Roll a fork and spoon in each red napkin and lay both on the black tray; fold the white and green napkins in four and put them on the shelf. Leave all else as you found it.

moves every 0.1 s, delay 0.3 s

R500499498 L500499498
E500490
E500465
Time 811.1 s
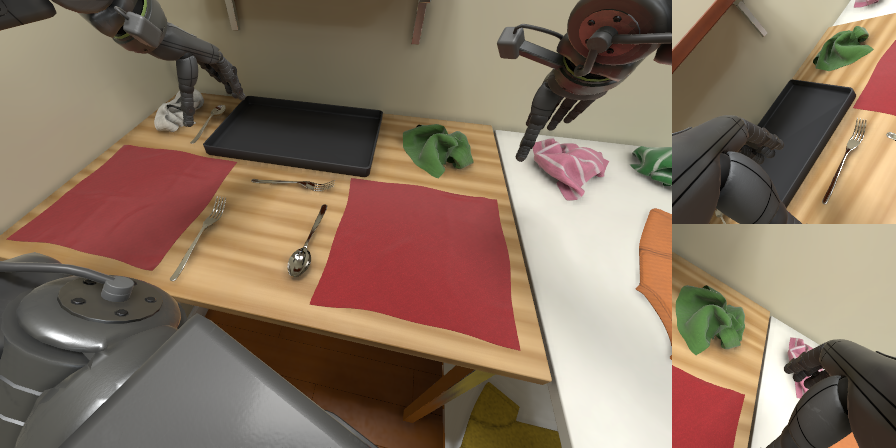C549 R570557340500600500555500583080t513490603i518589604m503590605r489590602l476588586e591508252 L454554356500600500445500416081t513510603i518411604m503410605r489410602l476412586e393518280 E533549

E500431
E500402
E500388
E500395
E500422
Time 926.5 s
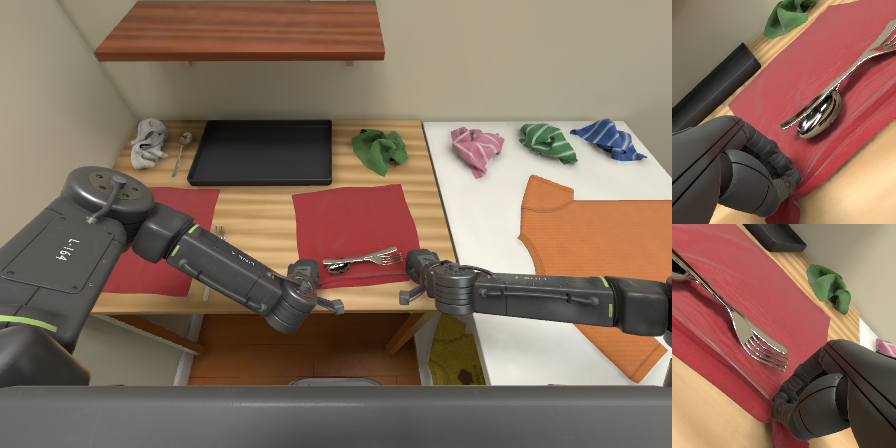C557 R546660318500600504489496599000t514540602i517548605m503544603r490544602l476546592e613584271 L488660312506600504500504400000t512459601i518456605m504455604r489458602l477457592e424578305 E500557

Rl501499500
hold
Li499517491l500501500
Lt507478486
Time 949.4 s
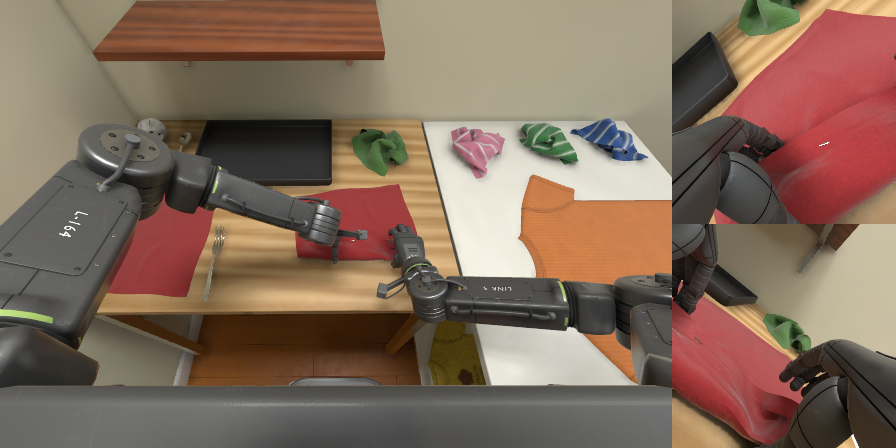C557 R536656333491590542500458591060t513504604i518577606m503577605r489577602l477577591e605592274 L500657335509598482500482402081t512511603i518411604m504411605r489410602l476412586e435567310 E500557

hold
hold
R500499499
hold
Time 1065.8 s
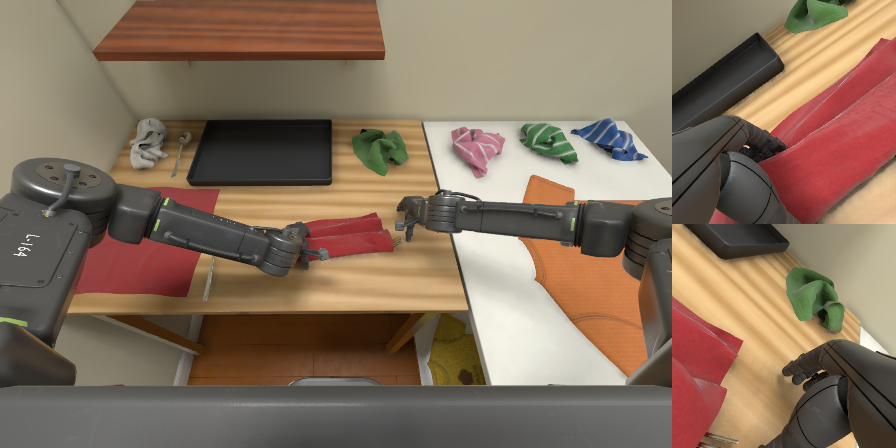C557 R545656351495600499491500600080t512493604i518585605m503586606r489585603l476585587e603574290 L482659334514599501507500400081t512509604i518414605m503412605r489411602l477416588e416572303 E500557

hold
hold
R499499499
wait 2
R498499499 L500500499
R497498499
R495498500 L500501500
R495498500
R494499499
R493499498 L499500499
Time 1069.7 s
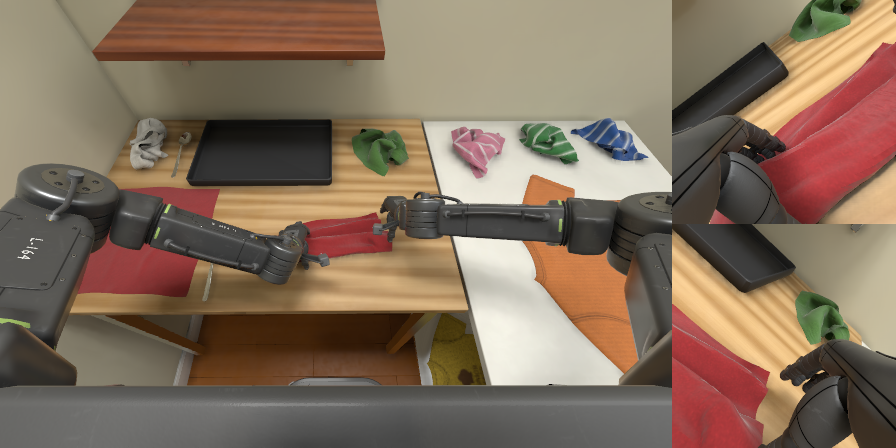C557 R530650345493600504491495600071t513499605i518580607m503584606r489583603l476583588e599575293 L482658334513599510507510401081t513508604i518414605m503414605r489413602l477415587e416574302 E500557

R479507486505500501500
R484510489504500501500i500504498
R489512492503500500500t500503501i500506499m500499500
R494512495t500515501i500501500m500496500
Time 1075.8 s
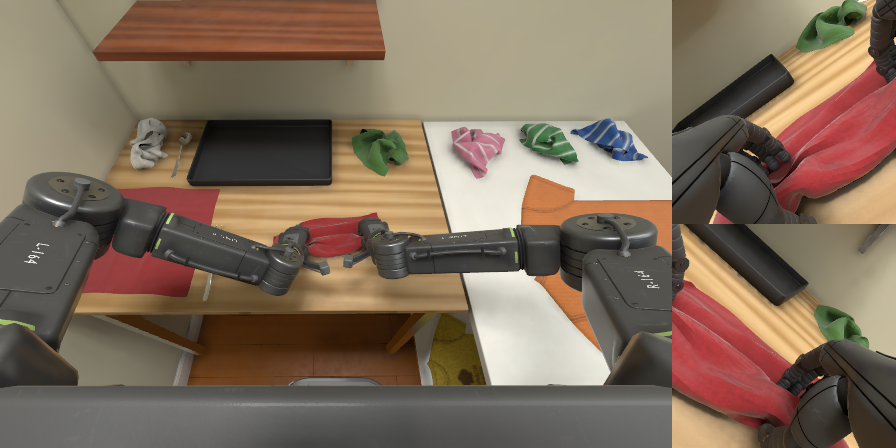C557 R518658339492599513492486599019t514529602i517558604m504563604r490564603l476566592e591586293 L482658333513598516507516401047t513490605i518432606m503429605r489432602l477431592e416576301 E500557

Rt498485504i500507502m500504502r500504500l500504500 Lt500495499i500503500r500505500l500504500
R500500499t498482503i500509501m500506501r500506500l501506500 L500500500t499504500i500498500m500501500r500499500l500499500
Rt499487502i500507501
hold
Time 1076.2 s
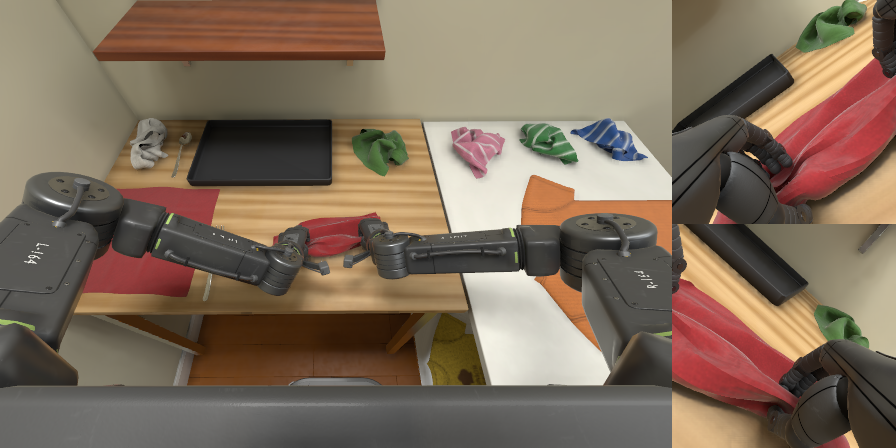C557 R518659339492599513492486599010t514533601i517554604m504557604r490558603l476559592e591586293 L482659334513598516507516401036t513483604i518436605m503433605r489435602l477434592e416576301 E500557

Rl500501500
hold
Rt500501500i500499500m500499500r500497500l500497500 Lt500496500i500504500m500504500r500504500l500503500
R500500499t501508499i500496499r500494500l500494500 L500500499
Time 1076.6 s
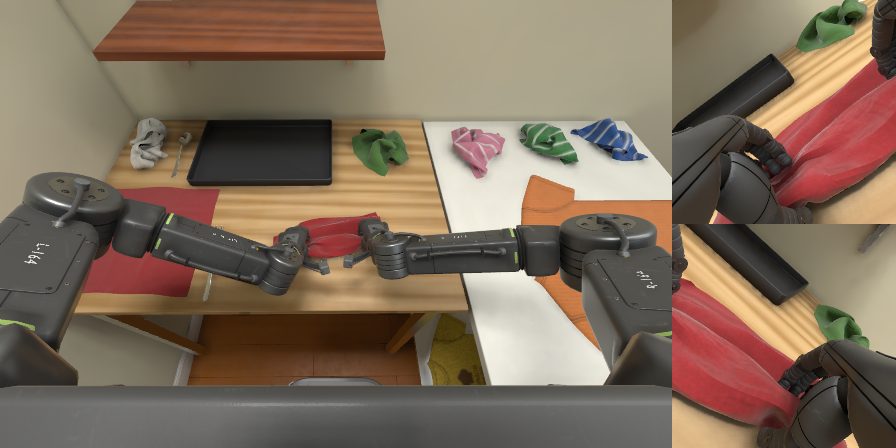C557 R518659339492599513492486599034t512516604i517563605m503563605r490563603l477565592e591586293 L482659334513598516507516401040t512487604i518434605m503434605r489434602l477433592e416576301 E500557

Rt500501500i500498500r500498500l500499500 Li500501500m500500501r500505500l500504500
Rt500504500i500497500m500499500r500497500l500497500 Lt501485497i500507499m500503499r500504500l500504500
Rt501514497i500492499m500495499r500497500l500497500 Lt502475493i500513497m500506498l500504500
Rt500499500i500499500m499500500r500500499l500499500 Lt503473491i499515497m500508498r500503500l500503500
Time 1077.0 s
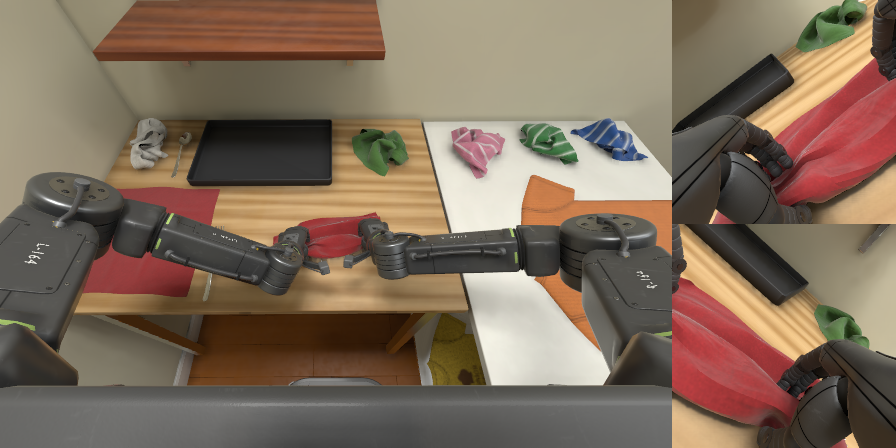C557 R518659339492599513492486599029t513520604i517561605m503563605r490559603l477561592e591586293 L482659334513598516507516401034t512484604i518437605m504436605r489438602l477436592e416577301 E500557

Rt500506499i500496499m500497500r500496500l500496500 Lt502481493i499512497m500508499r500504500l500504500
Rt501513496i500492498m500495499r500496500l500495500 L500500499t501488496m500506500r500505500l500505500
R500500499t503526490i500485496m501491498 Lt500494498i500509498r500505500l500505500
Rt499494502i500503501m500500501r500502500l500502500 Lt500497500i501507499m500502500r500505500l500505500
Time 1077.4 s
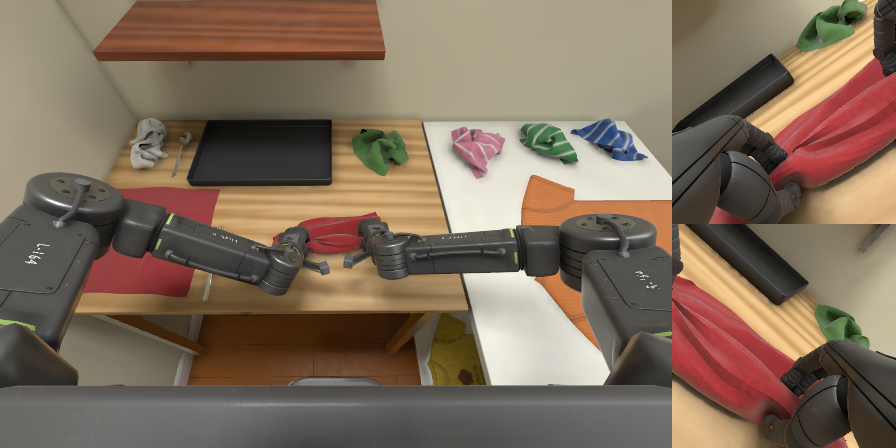C557 R518659339492599513492486599022t513524603i517557605m503560605r490558602l477559592e591586293 L482659334513598517507516401008t514464600i517445604m504444603r489442602l477440592e416576301 E500557

Rt499496502i500501501m500500501r500499500l500501500 Lt500500501i501505500r500505500l500505500
Rt500501500i500497499m500499500r500496500l500497500 Lt499501501i500503500m500500501
Rt502515494i500490497m500495498 Lt499500500
Rm500495498r500496500l500496500 L500501499t499501500i500501500r500501499l500499500
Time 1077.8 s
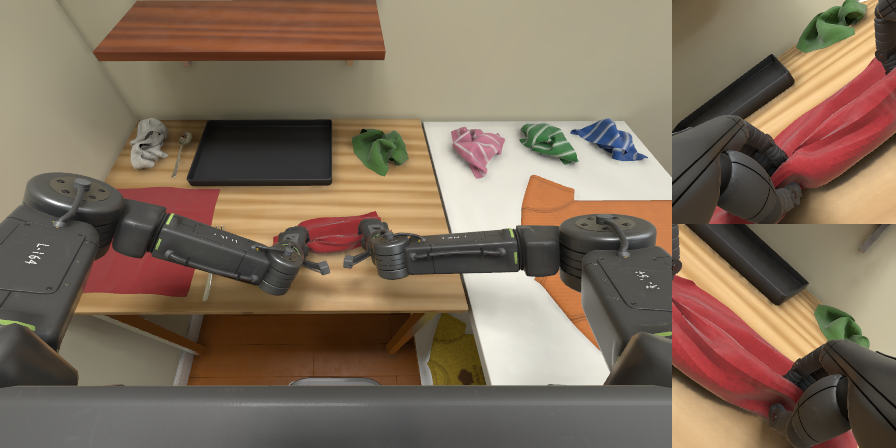C557 R518659339492599513492486599012t513530603i518554605m503557605r489556603l477557592e591586293 L482659334513598517507516401009t514468602i518447604m504447604r489446603l476446592e416577301 E500557

R500500499t502515493i499490497m500495498l500498500 Lt499503502i500500501m500502501r500500499
Rt502516492i499489496m500495498 L500501499t500495499i500502500m500501500r500503499l500501500
Rt502516492i499488496m500495499r500498499l500499500 Lt501483494i500508497m500504498l500503500
Rt502517492i499487495m500494498l500498500 Lt502476489i500513495m500507497r500504500l500504500
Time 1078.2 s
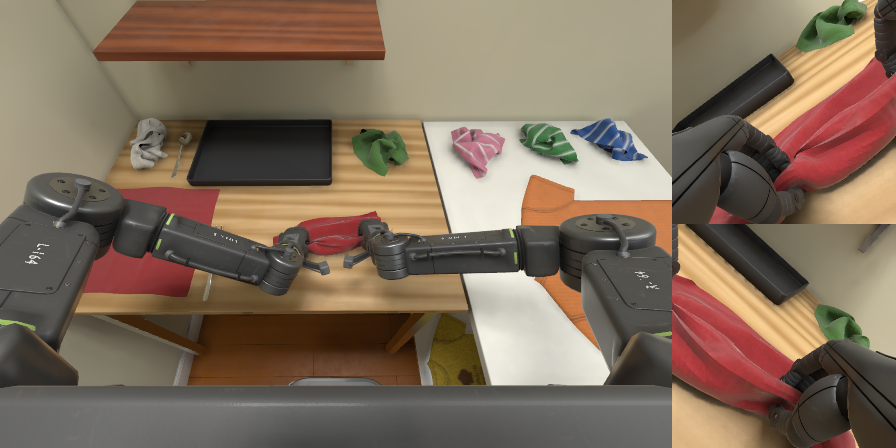C557 R518659339492599513492486599003t514537601i518551604m503553604r489551603l477553592e591586293 L482659334513598516507516401011t513471603i517448605m503446605r489448602l477447592e416577301 E500557

Rr500498499 Lt503475489i500514495
Ri500486495m500494498r500497500l500498500 Lt502479491i499512496r501504499
Rt503517492i500485495m501493498 L500502499t501485494i499509498m500502500
R500501499 Lt500490496i500506498l500503499
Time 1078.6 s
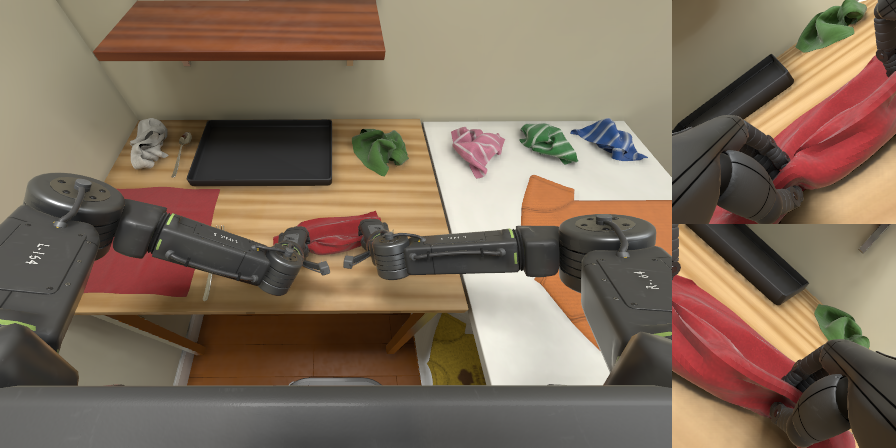C557 R518659339492599514492486599001t513538601i517552605m503553604r489550602l477550592e591586293 L482659334513598517507516402007t513468603i518449604m503450604r489449603l477449592e416577301 E500557

Rt502517491l500499500 Lt500495499i501503500m500500501r500502499
Rt502518491i500484494m500492497r500497499l500498500
L500502499
Lt500492498i500504499m500501500r500501500l500502500
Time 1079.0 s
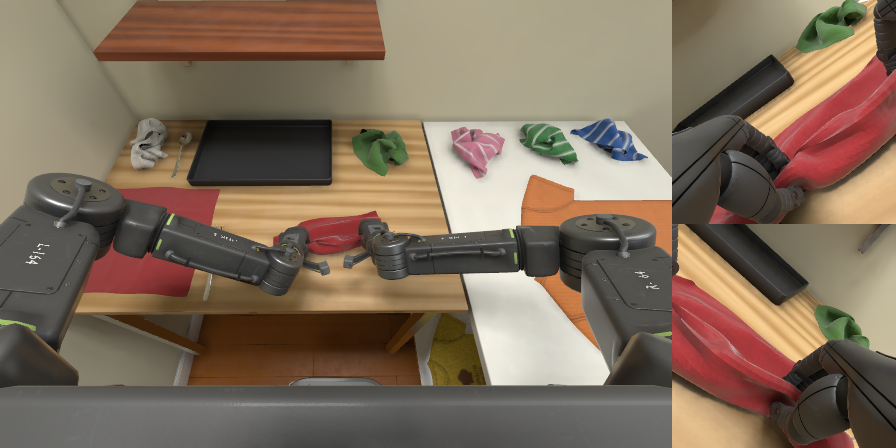C557 R518659339492599514492486599001t514539601i517552605m504552605r489549603l477549592e591586293 L482659334513598517507516402008t514470604i517449605m503450605r490450602l477451592e416577301 E500557

Rt502518490i499483494
hold
Rr501497499 Lm500502499
Rt503519490i500483493m501492497 Li500505499
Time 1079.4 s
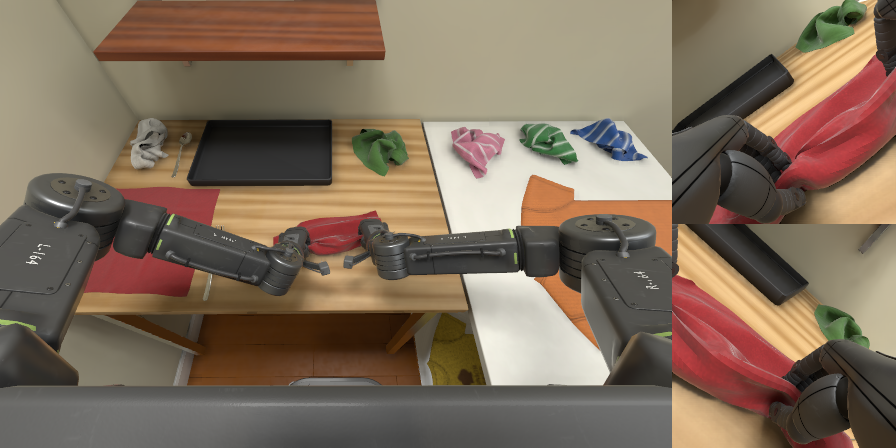C557 R518659339492599514492486599001t514539601i517552605m503552605r489548603l476548592e591586293 L482659334513598517507516402009t514471605i518449605m503450605r490450602l477452592e416577301 E500557

Rl500499500
hold
Rm500492497
hold
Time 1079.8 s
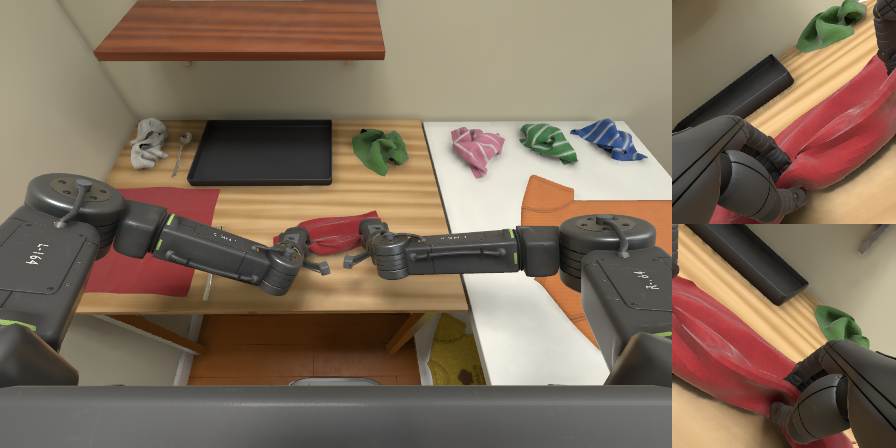C557 R518659339492599514492486599000t514539601i516551606m503552605r489548603l476548592e591586293 L482659334513598517507516402009t514471605i518449605m503450605r490450602l477452592e416577301 E500557

Ri501483493
hold
hold
hold
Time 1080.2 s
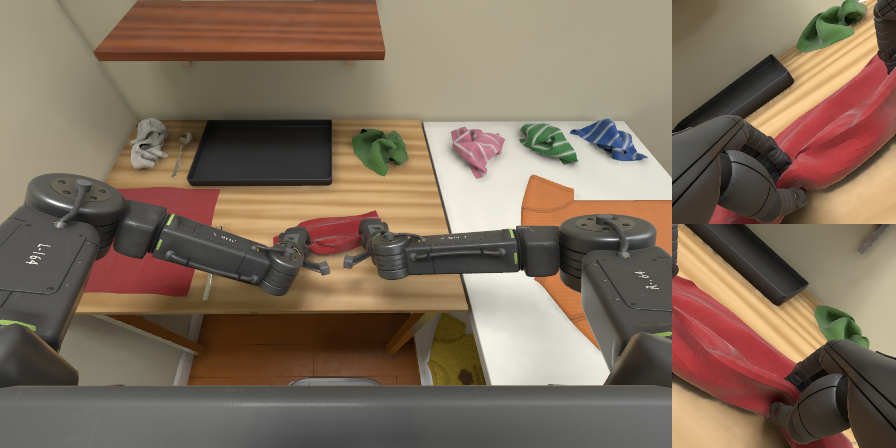C557 R518659339492599514492486599000t514538602i517551606m503551605r490548603l476547592e591586293 L482659334513598517507516402009t514471605i518449605m503450605r490450602l477453592e416577301 E500557

Rr500497500
Ri497483493
hold
R500500499m501492497 L500501500
R501498499499500500500 L500499500
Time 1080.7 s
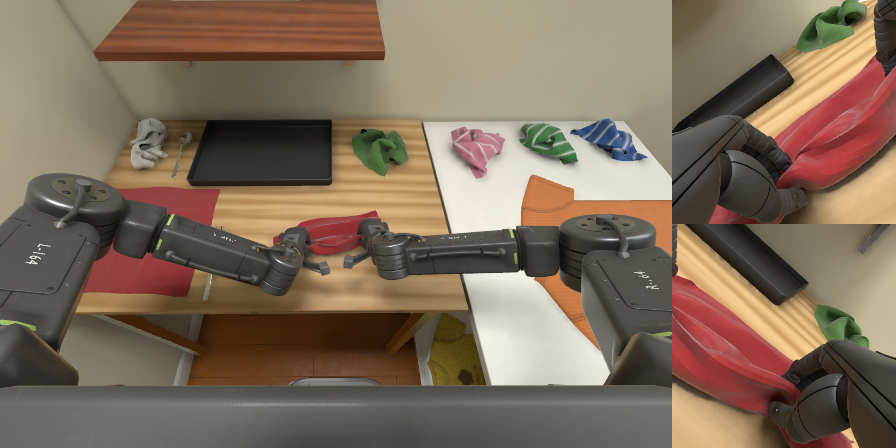C557 R518659339492599514492486599000t515538602i519551606m503551605r490547603l476547592e591586293 L482659334513598517507516402009t514471605i518449605m503450605r490450602l477453592e416577301 E500557

R501496500 L500496500499500500500
R501494500498500500500t502520489i501482493 L499494500498499500500
R500492500498500500500r500498499l500499500 L499491500497499500500t500491497
R500490500497500500500 L500490500r500501500
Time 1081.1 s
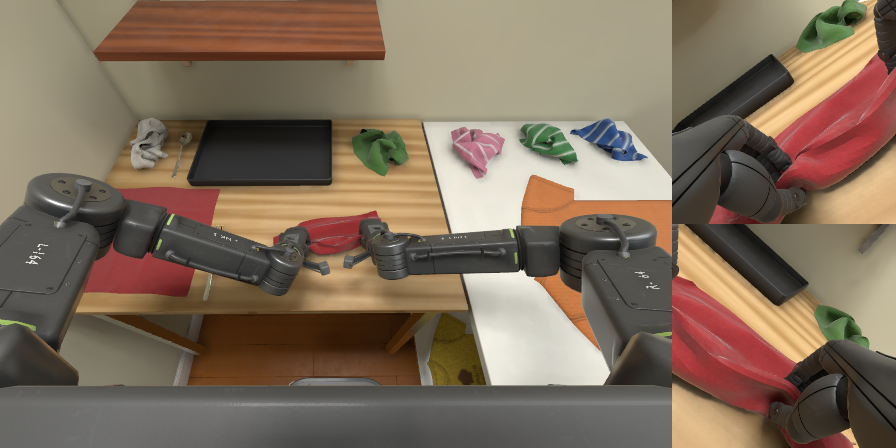C557 R518659339492599513491486599000t514538602i516551605m504551605r489547603l477547592e591586293 L482659334513598517507516401009t514471605i518449605m503451604r490450602l477452592e416577301 E500557

R500489500497500500500t500513494i498486495m500495498 L500489502497500500500t500490497i499504499m500501500e501488505
R500489501496500499500 L500489503496500500500t500490497e500487505
R500489503495500499500 L500489505494501500500t500489496i499505498m500501500r500501500l500502500
R500489505494501499500t500515494 L500489506493501500500t500488496i500506498m500502500
